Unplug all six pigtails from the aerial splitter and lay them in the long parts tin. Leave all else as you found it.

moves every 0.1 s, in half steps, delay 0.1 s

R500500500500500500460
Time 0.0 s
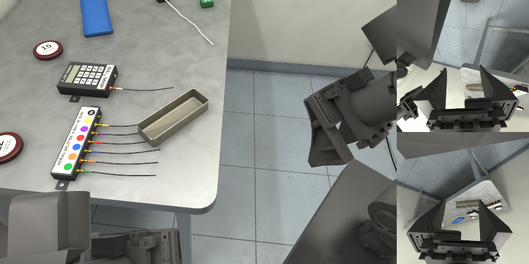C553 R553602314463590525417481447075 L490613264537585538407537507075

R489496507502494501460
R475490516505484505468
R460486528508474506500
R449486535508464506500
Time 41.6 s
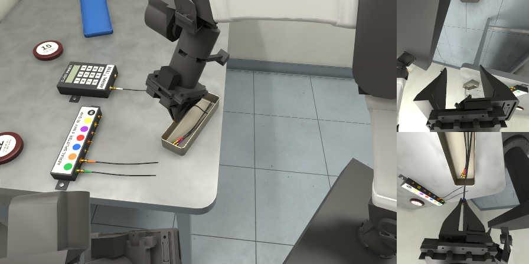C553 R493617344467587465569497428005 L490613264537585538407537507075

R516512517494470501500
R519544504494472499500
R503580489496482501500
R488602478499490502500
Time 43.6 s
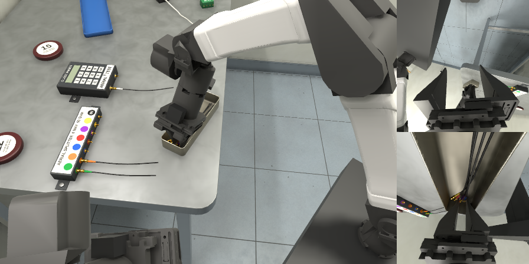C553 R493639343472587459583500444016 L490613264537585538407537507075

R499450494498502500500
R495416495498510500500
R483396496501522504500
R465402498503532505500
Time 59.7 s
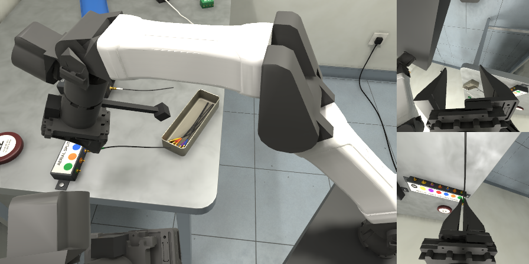C553 R456620329462592494508497400005 L490613264537585538407537507075

R564472528498458511500
R567478529498458511500
R573482528498458509500
R574486525498458507500
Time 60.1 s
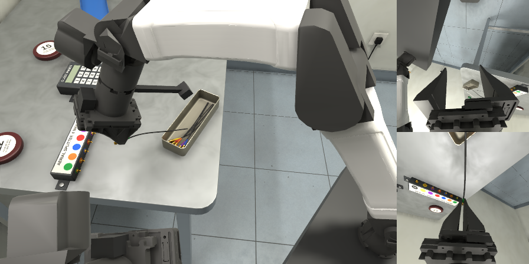C553 R467617333462591484532497405005 L490613264537585538407537507075

R578490524495458505500
R579492522495458505500
R580494524496458507500
R577496522496458507500
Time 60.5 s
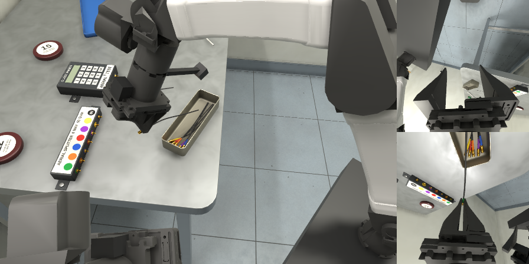C553 R478617337464590475552497415005 L490613264537585538407537507075

R569494520496462507500
R556492519496468507500
R543492514498476507500
R531494509497482505500
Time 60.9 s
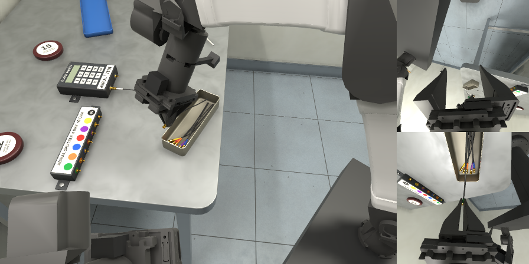C553 R490617342468588465571497430005 L490613264537585538407537507075

R522492505
R513492501499494502500
hold
hold
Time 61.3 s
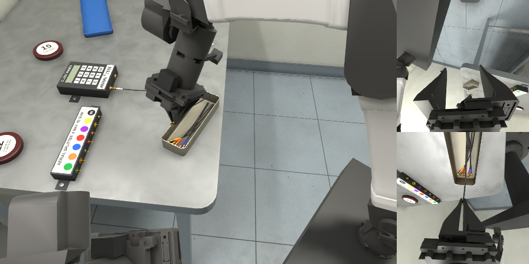C553 R493618343470587462575498434005 L490613264537585538407537507075

R500522502499498502500
R498550507
R500574516500496502500
R503588522
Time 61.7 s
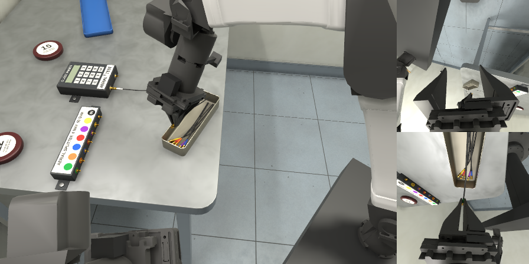C553 R492621344469587462576499435005 L490613264537585538407537507075

R509588518498498500500
R509580510
R503564495
R494552485498500499500
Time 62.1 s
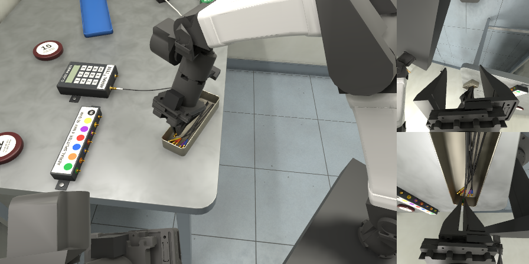C553 R493634347469587462577500436005 L490613264537585538407537507075

R497538486
R497530486497500497500
hold
R500520492
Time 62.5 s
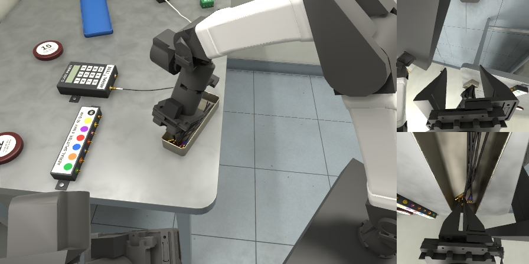C553 R492638346469587463577500436005 L490613264537585538407537507075

hold
hold
hold
hold
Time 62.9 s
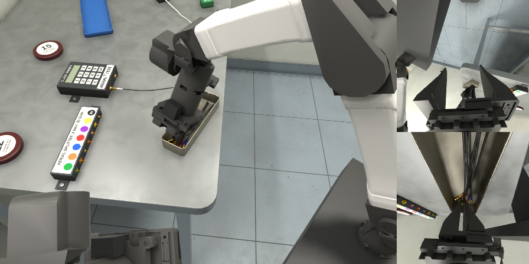C553 R492638345469587462577499436005 L490613264537585538407537507075

hold
hold
R501518494498500499511
hold
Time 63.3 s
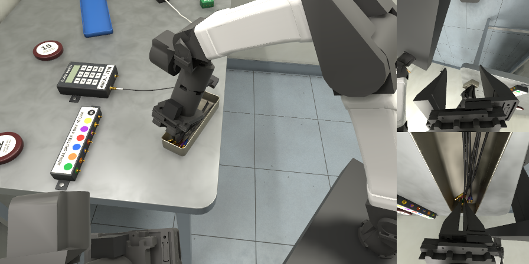C553 R492638345469587462577499436005 L490613264537585538407537507075

hold
hold
R502510493
R497474497500500498500
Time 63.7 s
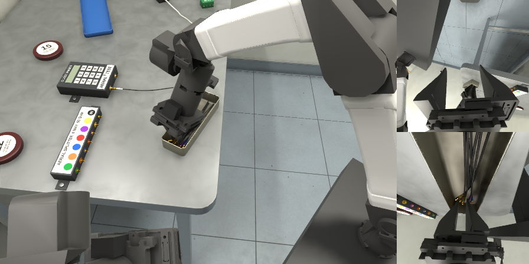C553 R492638345469587463577500436016 L490613264537585538407537507075

R491428498500504502500
R492386502502514501500
R497360503505524503500
R519368493507536502500
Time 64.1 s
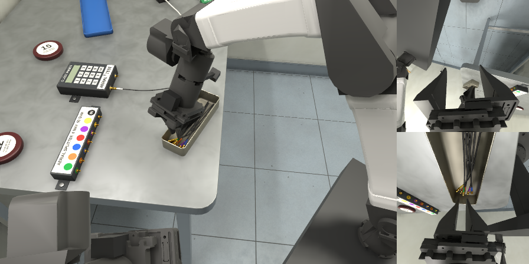C553 R492629345468587463574498432016 L490613264537585538407537507075

R544394479504542501500
R562420466502544500500
R571440460500542498500
R564454466497536497500
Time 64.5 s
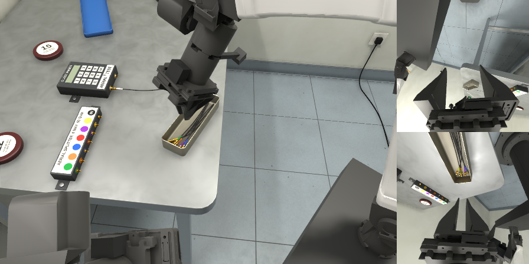C553 R498612342460588473556501417016 L490613264537585538407537507075

R551462473500528498500
R531476484500518498500
hold
R510494500
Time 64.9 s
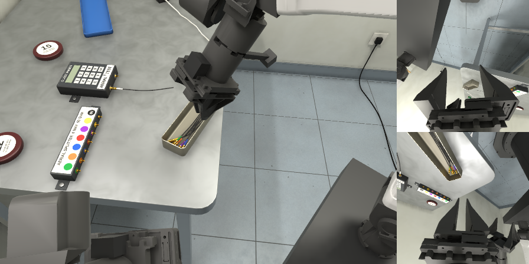C553 R505606338457588479544499410016 L490613264537585538407537507075

hold
hold
hold
hold
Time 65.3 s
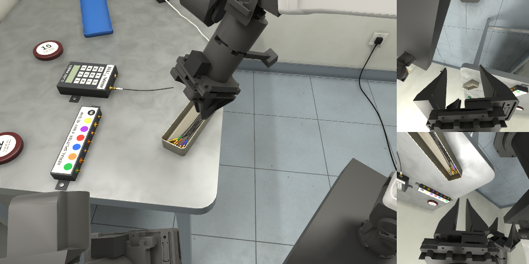C553 R505606338457588479543499410016 L490613264537585538407537507075

hold
hold
hold
hold
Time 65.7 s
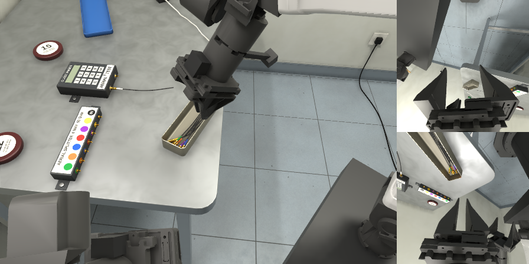C553 R505606338457588479543499410016 L490613264537585538407537507075

done
